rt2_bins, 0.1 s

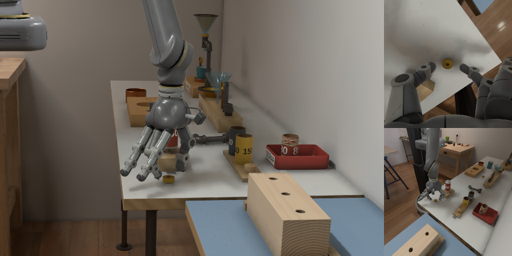R 431 -402 862, 0 0 -100, -84 -54 0, 56, tips 0 -41 175, 30 123 158, 0 39 178, -30 119 162. Camera 56 -1859 1330, 28 93 -24, 96 -28 3

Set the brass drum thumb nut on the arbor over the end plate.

0 128 128 124 128 128 128 160 128 128 128 128 128 128 128 128 128 128 128 128
